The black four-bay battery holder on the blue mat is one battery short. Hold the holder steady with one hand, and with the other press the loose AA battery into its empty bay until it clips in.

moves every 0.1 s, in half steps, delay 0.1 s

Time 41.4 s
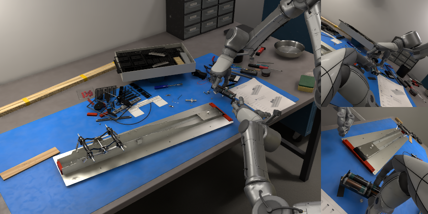C535 R561727602500600500432500427015t516529622i518571623m507549567r489547560e636623591 L587718555546530584584515448104t509510633i525388635m506387635r489387632e573712414

R496494526498462499500t501512497
R495496524498462499500t501512497
R495498524500462500500t501512496
R493498526500462500500t501512496
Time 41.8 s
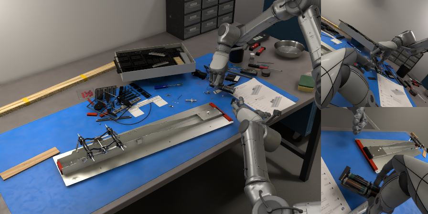C535 R560726608500600499458499409015t516529622i518571623m507549567r489547560e630632597 L587717555546530584584515448104t509510633i525388635m506387635r489387632e573712414

R493498526500462500500t501512496
R492500525501462498500t501512497
R490502523501460498500
R490506523501462498500
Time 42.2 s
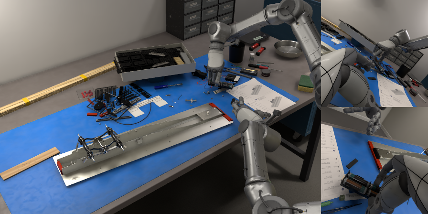C535 R558726613500600499481499402015t516529622i518571623m507549567r489547560e626641600 L587717555546530584584515448104t509510633i525388635m506387635r489387632e573712414

R490508523500462500500
R492508522498462499500
R490510521500460497500
R490512518501460498500
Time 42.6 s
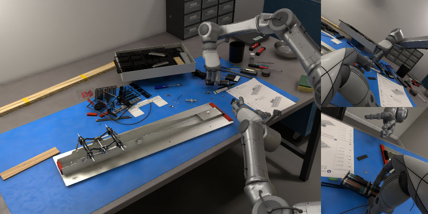C535 R556728619501600499509499400015t516529622i518571623m507549567r489547560e621657605 L587717555546530584584515448104t509510633i525388635m506387635r489387632e573712414

R490514515500462500500
R494516510500472500500
R495518506503484500500
R499516502
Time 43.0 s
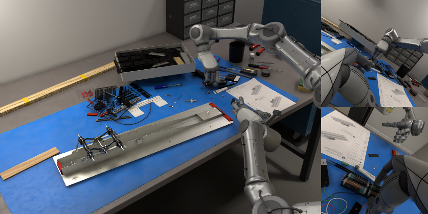C535 R553732623501600499535498406015t516529622i518571623m507549567r489547560e611670605 L587718555546530584584515448104t509510633i525388635m506387635r489387632e573712414

R501510498
hold
hold
Rt501511497i501489496
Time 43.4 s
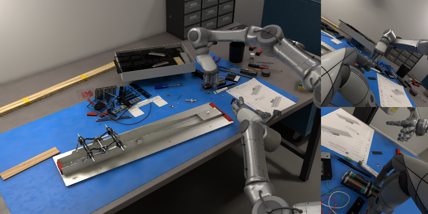C535 R553734623502600500536499407015t516529622i518571623m507549567r489547560e611671605 L587717555546529584584515448104t509510633i525388635m506387635r489387632e573712414

R503500497t501506498i501495498
Rt500499500i501500500
Ri500501500
Rt500499500
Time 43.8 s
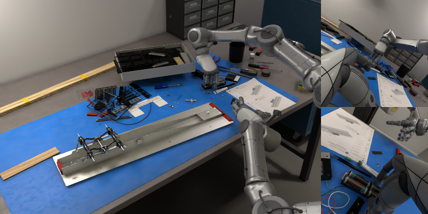C535 R553735623502600500536499407017t516527622i519572623m507549567r489547560e611671605 L587717555546529584584515448104t509510633i525388635m506387635r489387632e573712414

Ri500501500
Rt500499500i500502500
Rt499496500i499504500
Rt499495500i499504500
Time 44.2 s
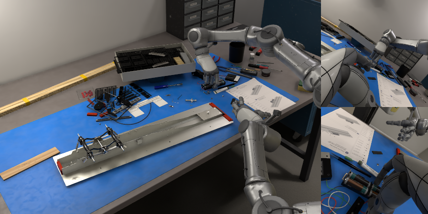C535 R553735623502600500536499407019t516526622i518574623m507549567r489547560e611671605 L587717555546529584584515448104t509510633i525388635m506387635r489387632e573712414

Rt500497500i500502500
Ri500501500m500499505r500498505
R504494498t500501500m500498508r500497507
R504492498m500499509r500497507
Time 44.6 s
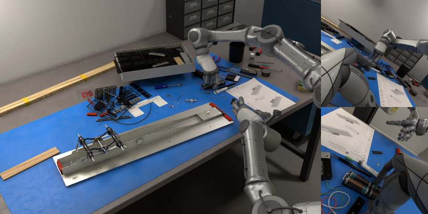C535 R553735623502600500536499407023t515523622i517577623m507548572r489545564e611671605 L587717555546529584584515448104t509510633i525388635m506387635r489387632e573712414

R501482498m500500507r500499506
R501472498m500500505
R504458495500504500500r500500503
R507448492500506500500
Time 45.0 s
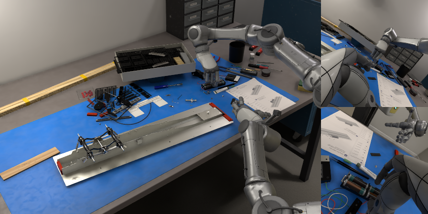C535 R553731623502600500536499407023t515523622i517577623m507547579r489544570e611670605 L587717555546529584584515448104t509510633i525388635m506387635r489387632e573712414

R506440484500514500500
R508436472499522502500
R511440460499528502500
R513446448500532500500
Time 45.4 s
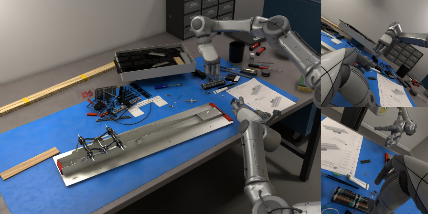C535 R554718618501600500522500402023t515523622i517577623m507547580r489544571e618657604 L587718555546529584584515448104t509510633i525388635m506387635r489387632e573712414

R512460447500530500500
R511474454499526502500
R508486470497516500500
R505494485497508500500
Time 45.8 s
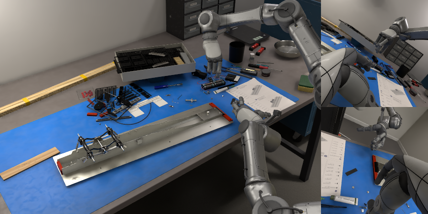C535 R556712609502600500505500400023t515523622i517577623m507547580r489544571e625643601 L587717555546529584584515448104t509510633i525388635m506387635r489387632e573712414

R501498496499502502500
hold
hold
hold
